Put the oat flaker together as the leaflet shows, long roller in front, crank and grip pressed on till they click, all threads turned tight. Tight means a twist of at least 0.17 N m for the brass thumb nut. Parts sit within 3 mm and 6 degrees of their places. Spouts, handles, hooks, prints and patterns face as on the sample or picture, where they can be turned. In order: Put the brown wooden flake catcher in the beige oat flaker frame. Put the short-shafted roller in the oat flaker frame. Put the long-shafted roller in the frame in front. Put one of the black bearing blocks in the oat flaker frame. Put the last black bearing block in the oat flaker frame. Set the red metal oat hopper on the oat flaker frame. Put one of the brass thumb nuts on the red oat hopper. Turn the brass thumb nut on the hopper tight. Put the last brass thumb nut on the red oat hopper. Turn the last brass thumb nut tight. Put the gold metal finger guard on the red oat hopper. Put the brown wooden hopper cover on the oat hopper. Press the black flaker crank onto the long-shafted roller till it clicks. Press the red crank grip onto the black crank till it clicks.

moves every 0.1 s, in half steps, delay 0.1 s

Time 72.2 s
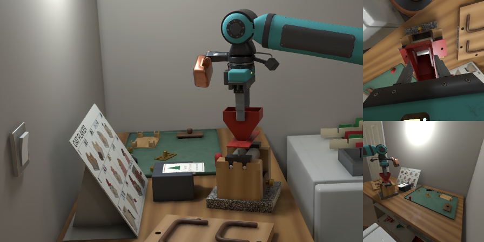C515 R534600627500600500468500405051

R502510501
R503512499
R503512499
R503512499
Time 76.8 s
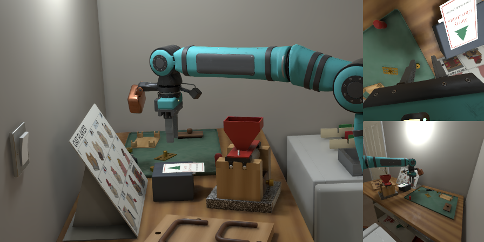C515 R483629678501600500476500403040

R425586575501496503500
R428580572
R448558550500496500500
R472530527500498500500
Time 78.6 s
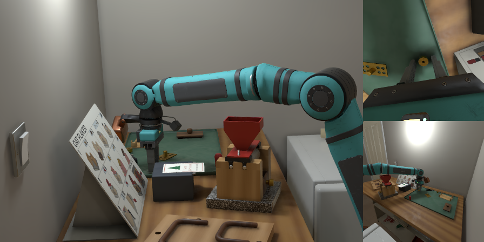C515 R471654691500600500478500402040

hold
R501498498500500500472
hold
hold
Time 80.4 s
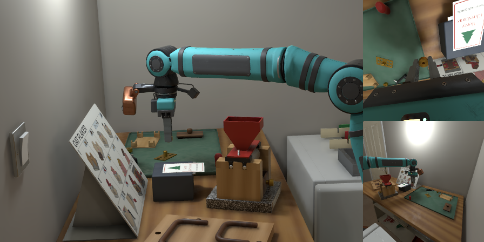C515 R487623674500600501498501400022

R578408406500472500500
R576410401498472499500
R574414396498472499500
R568416389498472499500
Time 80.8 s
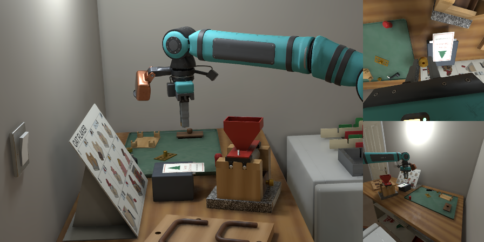C515 R499609659500600501514501401022

R565420386500472500500
R562422383500472500500
R560424382500472500500
R560424382498472499500
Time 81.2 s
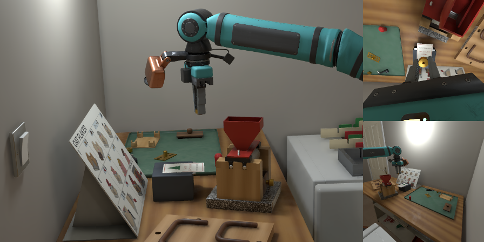C515 R509596641500600501529501404022

R560430382498472499500
R566456384498468499500
R570492390498464499500
R564546416498464499500
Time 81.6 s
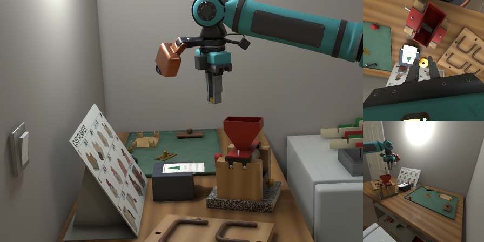C515 R518587622500600501545501411022

R554592446498466499500
R543624472497470501500
R538632487499474502500
R526608493499482502500
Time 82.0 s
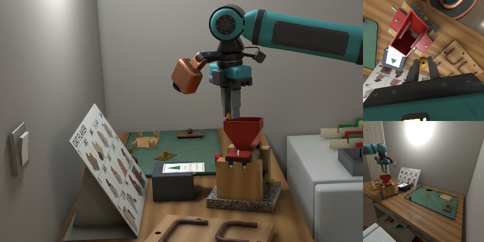C515 R526601613500600500561500421022

R516574498
R507540499500496500500
hold
hold
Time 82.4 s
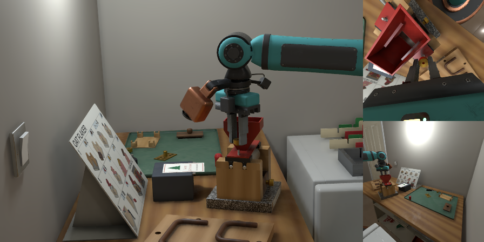C515 R528613612500600500565500424022

hold
hold
R502498501
hold
R501500503
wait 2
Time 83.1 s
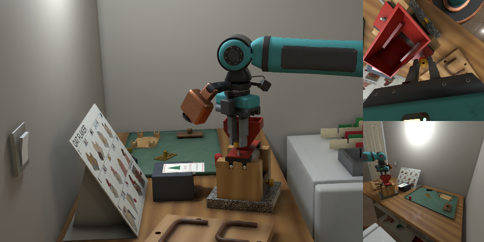C515 R529614613500600500565500424022

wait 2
R503500499
R503504499501498498500
R503508499
R503510499
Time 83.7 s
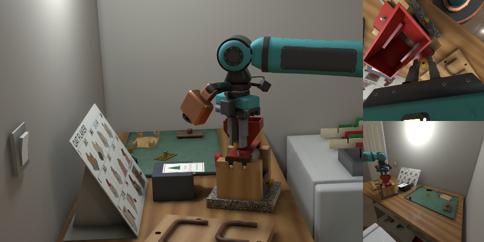C515 R529614613500600500566500425022

R503512499
R503512499
R503512499
R502512501
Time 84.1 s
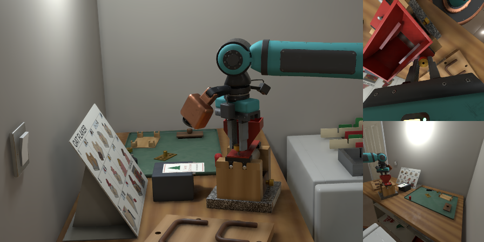C515 R529617613501600500566500425022

R502512501
hold
hold
hold
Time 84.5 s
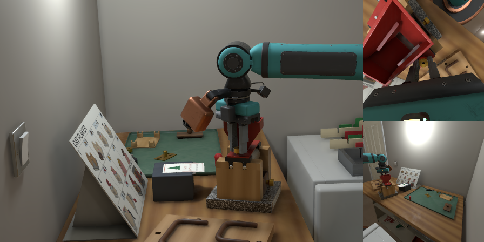C515 R529618613501600500566500425022

R502498501
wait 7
R502498501500500500504
hold
R502498501500506500500
R502500501500540500500
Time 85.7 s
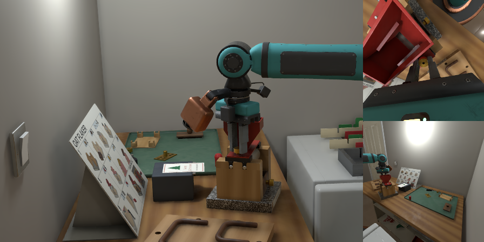C515 R529618613501600500566500425022

R502504501500578500500
R502504501500608500500
R502504501500622500500
R502504501500626500500
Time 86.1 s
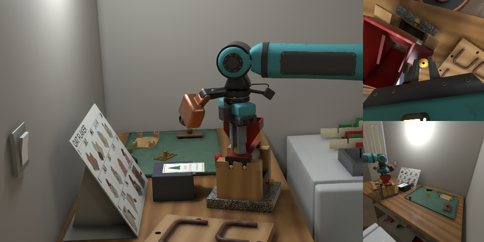C515 R529618613501600500522499403022

R502504501500628500500
R503504499500628500500
R503504499500628500500
R501504498500628500500
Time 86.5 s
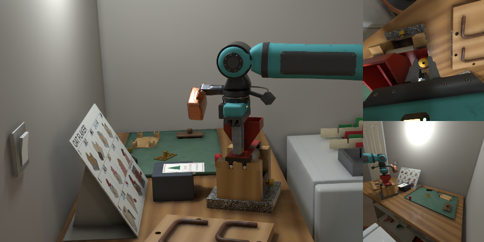C515 R529618613500600499454499411022

R500504500500622500500
R500504500500590500500
R500504500500552500510
R500504500500522500505
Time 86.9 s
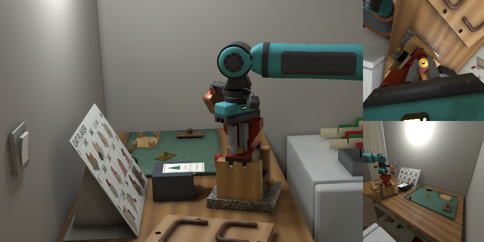C515 R529618613500600499414499448022

hold
hold
R504498500502492501500
R504498500500454500500
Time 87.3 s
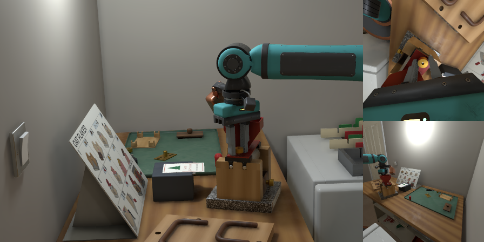C515 R528619613500600499413500450027

R503498499500408500500
R503498499500374500500
R503498499499358502500
R503498499499352502500
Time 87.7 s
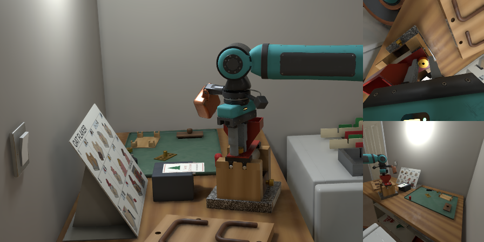C515 R528619613501600499454500411027

R503498499500350500500
R502498501500350500500
R502498501500350500500
R502498501500350500500
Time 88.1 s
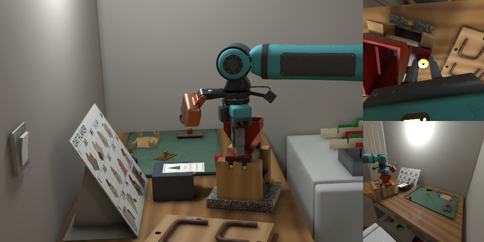C515 R528619613501600500535500406027

R503498499500350500500
R503498499498350499500
R502498501498350499500
R502498501498350499500
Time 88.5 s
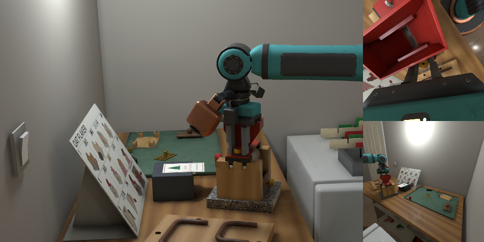C515 R529619613501600501593499463027

R502498501500350500500
R502498501500350500500
R502498501500350500500
R502498501500350500500
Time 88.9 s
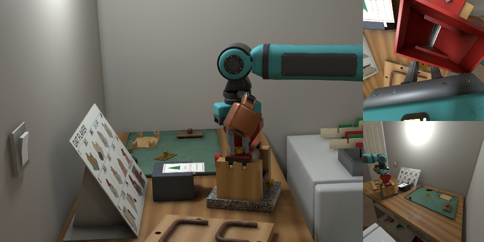C515 R529619613500600501590500543027

R503498499500356500500
R503496499500396500500
R501498498501440498500
hold
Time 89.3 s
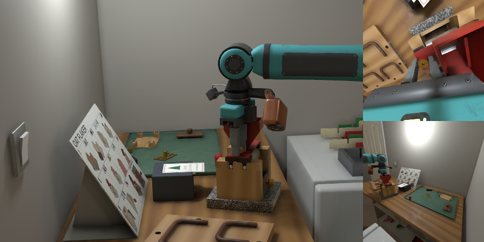C515 R529619613500600500546500589027

hold
R502498501
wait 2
R503498499499500502489
hold
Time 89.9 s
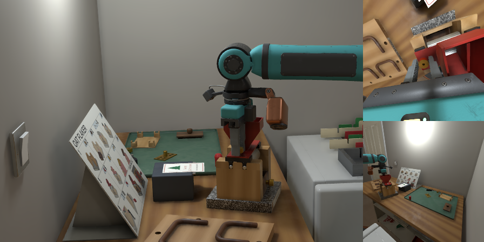C515 R528619613500600501543499590027

hold
hold
R503498499500526500492
R503498499500570500500
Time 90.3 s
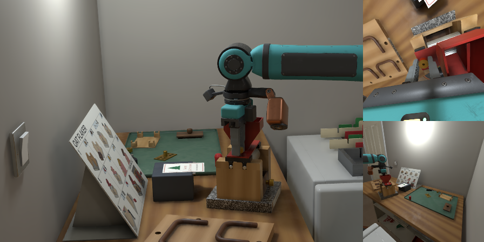C515 R528619613500600501544499590023

R503498499500612500500
R503498499500636500500
R503498499500646500500
R503498499500648500500
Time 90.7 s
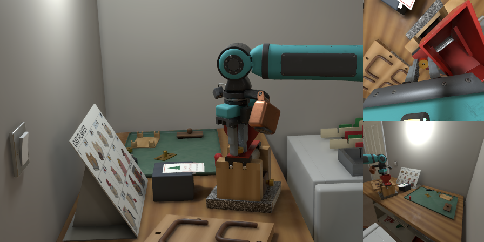C515 R528619613500600501586499551023

R503498499500650500500
R503498499500650500500
R501498498500650500500
R501496498500650500500
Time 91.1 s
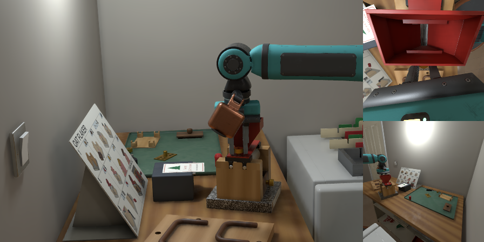C515 R529619613501600500596499471023

R501496498500650500500
R501496498500650500500
R501496498502650501500
R499496497502650501500
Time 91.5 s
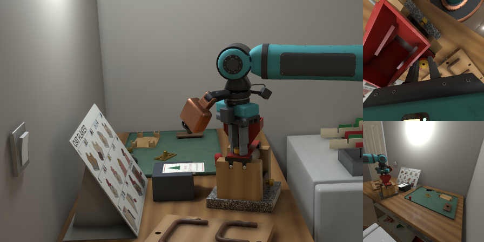C515 R529619613502600499543499410023

R498496499501650503500
R498496499501650503500
R498496499501650503500
R500496500502650501500
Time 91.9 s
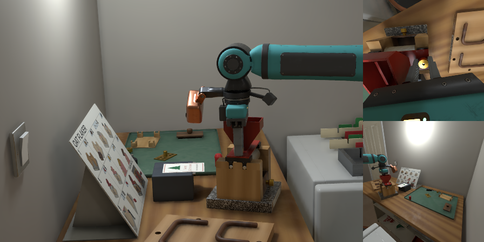C515 R529619612501600499462499407023

R500496500502626501500
R500496500502582501500
R499496502502540501510
R499496502500514500504
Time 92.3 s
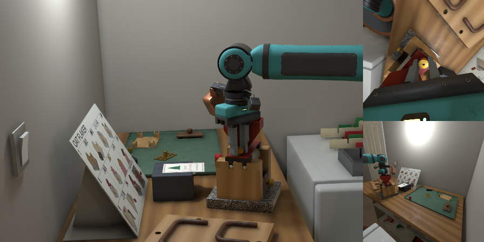C515 R529619612500600499414499448023

hold
R503498499
R503498499500474500500
R503498499500430500500
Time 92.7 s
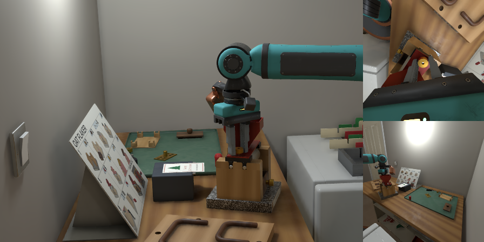C515 R528619613500600499413499451027

R503498499500388500500
R503498499500364500500
R503498499499354502500
R502498501499350502500
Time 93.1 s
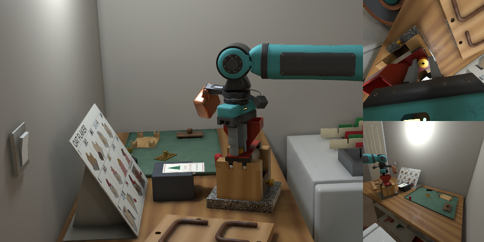C515 R528619612501600499454500411027

R502498501499350502500
R504498501500350500500
R503498499500350500500
R503498499500350500500
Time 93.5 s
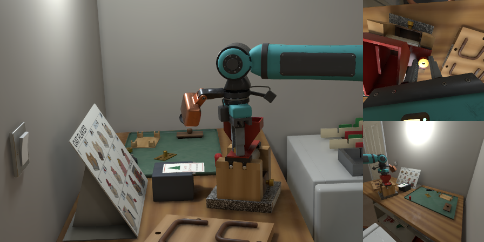C515 R529619613501600500535500406027

R502498501500350500500
R502498501500350500500
R502498501498350499500
R502498501498350499500
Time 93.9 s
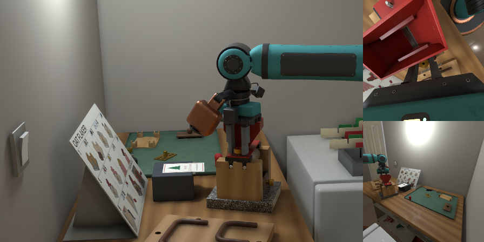C515 R529619613501600501593500463027

R502498501500350500500
R502498501500350500500
R503498499500350500500
R503498499500350500500
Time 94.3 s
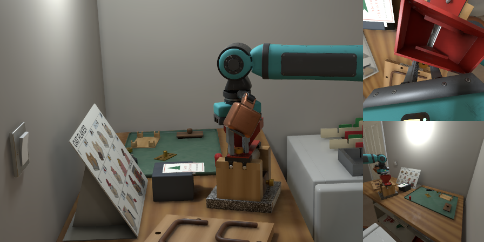C515 R529619613500600501590500543027

R501498498500374500500
R502498501500418500500
hold
hold
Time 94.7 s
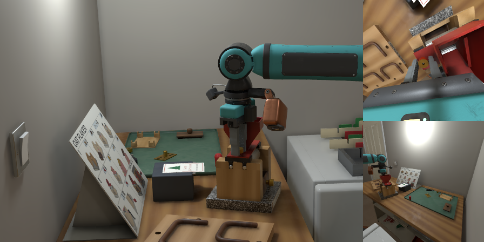C515 R529619613499600500546500589027

hold
hold
R501498498500500500489
hold
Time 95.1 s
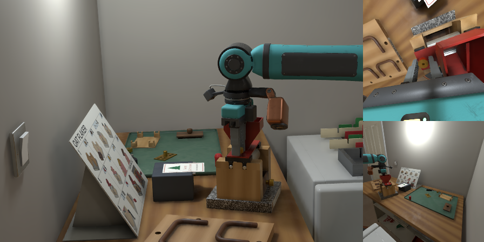C515 R529619613500600500543500590026

hold
hold
R503498499500508500500
R503498499500546500492
R503498499500592500500
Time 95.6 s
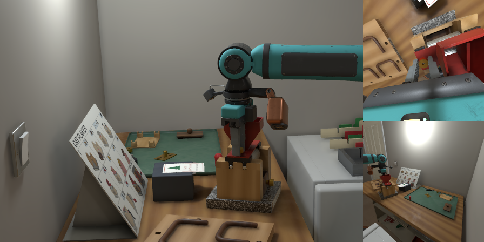C515 R528619613500600500546500589023

R503498499500626500500
R503498499500642500500
R503498499500648500500
R503498499500650500500
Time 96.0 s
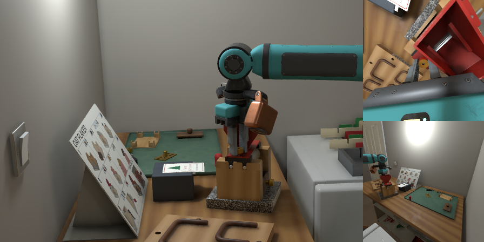C515 R529619613500600501591500542023

R503498499500650500500
R503498499500650500500
R501498498500650500500
R501498498500650500500
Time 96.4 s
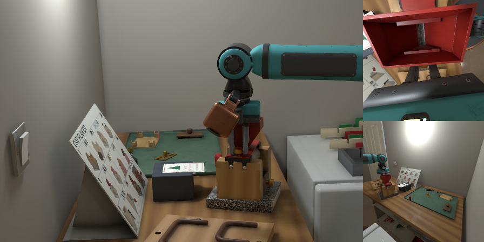C515 R529619613500600500592500461023

R501498498500650500500
R501498498500650500500
R501498498500650500500
R501498498500650500500
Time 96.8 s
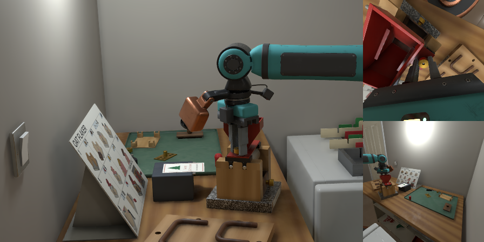C515 R529619613501600500533500406023

R500498500500650500500
R500498500500650500500
R500496500500650500500
R500496500500642500500
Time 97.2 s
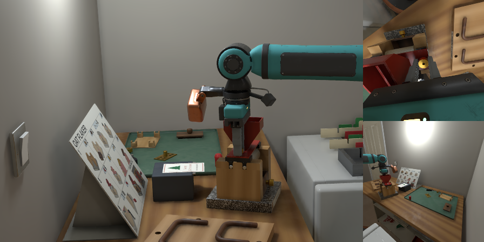C515 R529619612501600499453500412023

R500496500502604501500
R500496500502560501510
R500496500502524501504
hold
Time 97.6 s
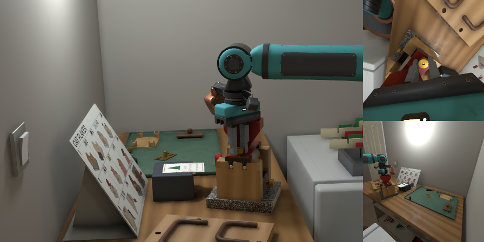C515 R529619612500600499414500450032

hold
R503498499500492500500
R503498499500454500500
R502498501500410500500
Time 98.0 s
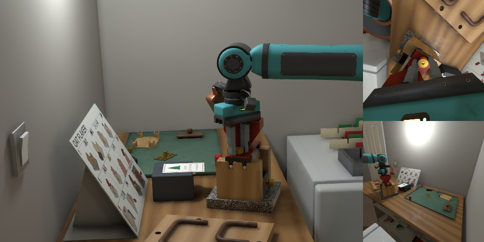C515 R528619612500600499414500449027

R502498501500374500500
R502498501500358500500
R503498499500352500500
R504498500497350501500
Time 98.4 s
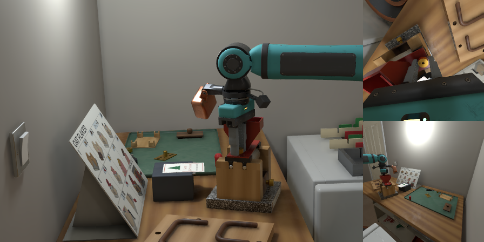C515 R528619613501600500463500407027

R504498500498350499500
R504498501498350499500
R502498501500350500500
R500498500499350502500
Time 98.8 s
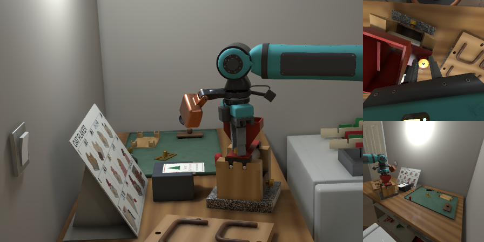C515 R529619613501600500544499410027

R502498501499350502500
R502498501500350500500
R502498501500350500500
R503498499501350498500
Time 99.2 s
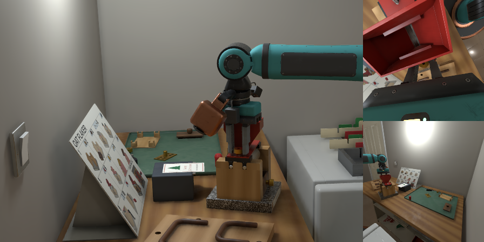C515 R529619613500600501596500472027

R503498499501350498500
R503498499501350498500
R500498500500350500500
R500498500498356499500
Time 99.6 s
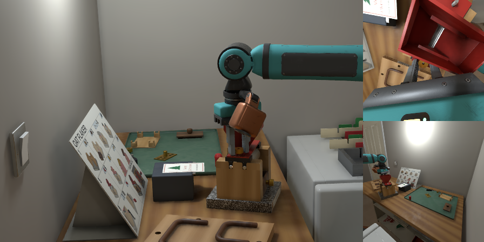C515 R529619613500600501585499552027

R502498501500396500500
R502498501500440500500
hold
hold
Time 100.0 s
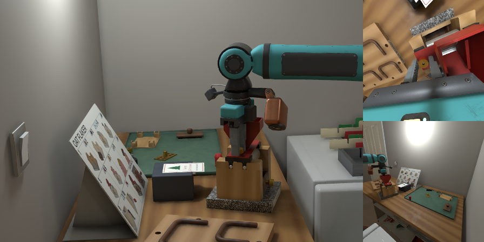C515 R529619613499600501545500589027

hold
hold
hold
R503498499500500500489
hold
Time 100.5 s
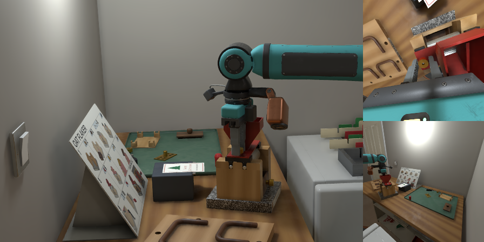C515 R528619613499600501543500590023

hold
hold
R503498499500526500493
R503498499500570500504
R503498499500610500500
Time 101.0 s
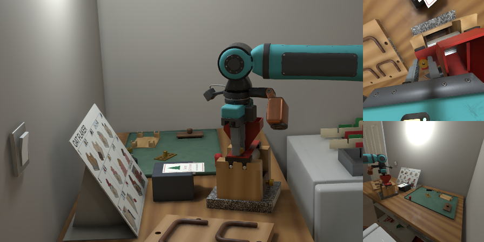C515 R528619613500600501549500587023

R502498501500636500500
R502498501500646500500
R502498501500648500500
R503498499500650500500
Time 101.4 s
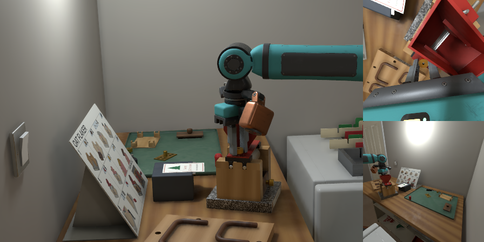C515 R529619613500600501595499532022

R503498499500650500500
R503498499500650500500
R503498499500650500500
R503498499500650500500
